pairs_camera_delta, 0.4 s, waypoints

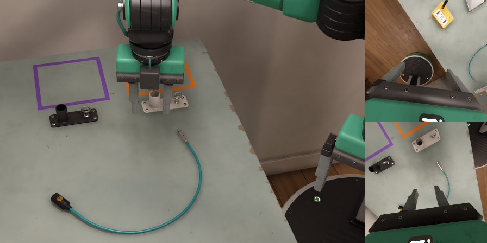R -57 -28 1012, -4 71 70, 100 3 2, 44. L 247 107 778, -3 71 70, -86 -38 34, 110. Camera 812, 4 -71 -70

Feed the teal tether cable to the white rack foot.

R: position x=+54 y=+59 z=+59 rotation rx=+0.8 ry=-19.0 rz=-18.7 grip=-10 | L: position x=+0 y=+0 z=+0 rotation rx=+0.0 ry=-0.1 rz=+0.1
